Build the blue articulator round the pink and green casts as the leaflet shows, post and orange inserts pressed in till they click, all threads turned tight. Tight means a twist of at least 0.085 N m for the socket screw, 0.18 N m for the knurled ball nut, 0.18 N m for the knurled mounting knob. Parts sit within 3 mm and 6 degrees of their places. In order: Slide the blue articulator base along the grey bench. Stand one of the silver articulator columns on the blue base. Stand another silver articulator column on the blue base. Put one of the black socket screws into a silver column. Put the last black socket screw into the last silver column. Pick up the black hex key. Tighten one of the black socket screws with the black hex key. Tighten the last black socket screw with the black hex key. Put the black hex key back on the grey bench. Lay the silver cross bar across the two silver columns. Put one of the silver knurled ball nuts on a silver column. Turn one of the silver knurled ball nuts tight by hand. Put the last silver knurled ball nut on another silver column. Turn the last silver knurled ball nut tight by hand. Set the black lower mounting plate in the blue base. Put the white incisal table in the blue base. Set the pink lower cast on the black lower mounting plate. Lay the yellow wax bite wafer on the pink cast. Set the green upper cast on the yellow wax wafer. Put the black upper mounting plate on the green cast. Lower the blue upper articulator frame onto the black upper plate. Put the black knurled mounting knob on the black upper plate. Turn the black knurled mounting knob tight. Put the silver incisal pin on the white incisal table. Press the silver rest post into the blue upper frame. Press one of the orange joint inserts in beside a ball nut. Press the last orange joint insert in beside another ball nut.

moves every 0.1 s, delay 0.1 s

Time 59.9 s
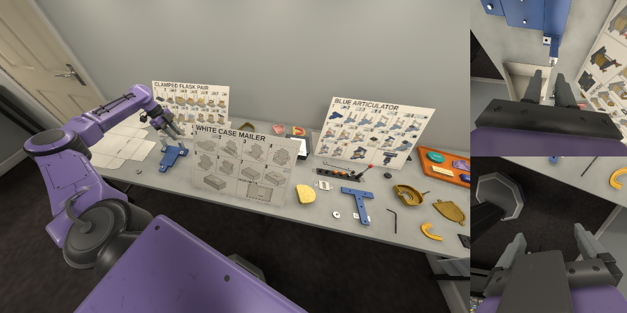C551 R630606260500600500596500527094e624569178 L431632387543589486532499595027e392572312 E529552

L520453470507539512500
L521455471508540511500
L520457473509541510500
L521458474510541508500
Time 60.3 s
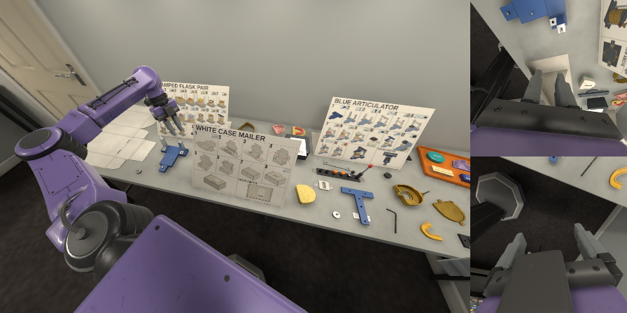C551 R630606260500600500596500527094e623569179 L438614376521596480572499569027e391570311 E529552

L521458474511542507500
L523457473512541506500
L524455472512541505500
L526454472512537503500
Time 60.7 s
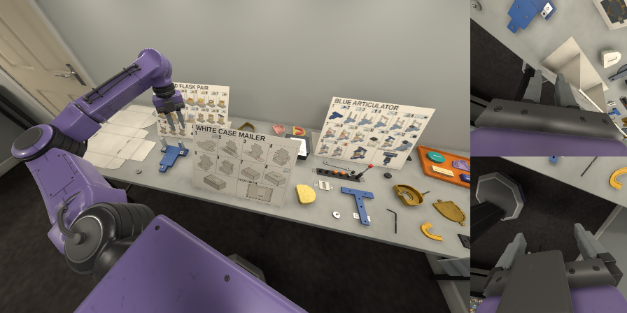C551 R630606260500600500596500527094e623569178 L445600367504599488596499528027e392568311 E529552

L526456473510533501500
L522464478507525500500
L516474483504517500500
L509485490502509500500
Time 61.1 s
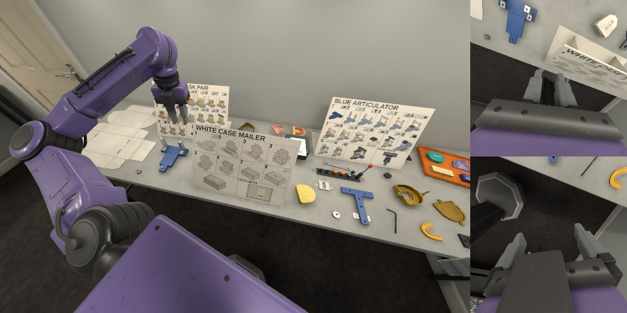C551 R630607260500600500596500527094e623569179 L453586359500600499600500492027e393565313 E529552

hold
hold
hold
B500500499
